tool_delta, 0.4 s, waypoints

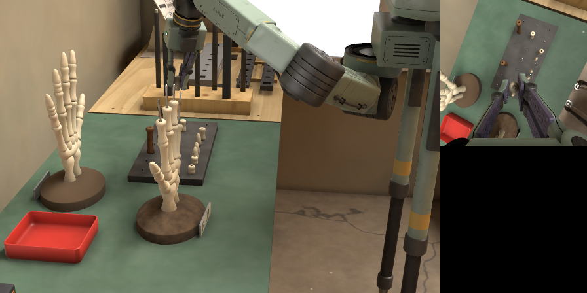R -97 461 1448, -18 96 23, 95 11 29, 16. Base. Camera 1491, 0 40 92, 100 -1 0

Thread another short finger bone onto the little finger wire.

R427474431504487507493 B500500500
